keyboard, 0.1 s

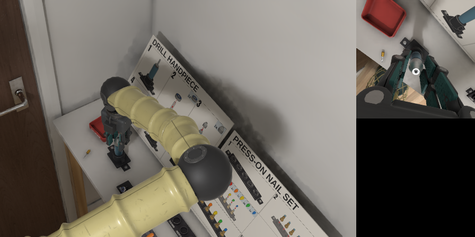R -94 1400 965, 0 100 0, 87 0 -49, 30. Camera 1505, 5 80 60, 100 -7 0

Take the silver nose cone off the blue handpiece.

> e11
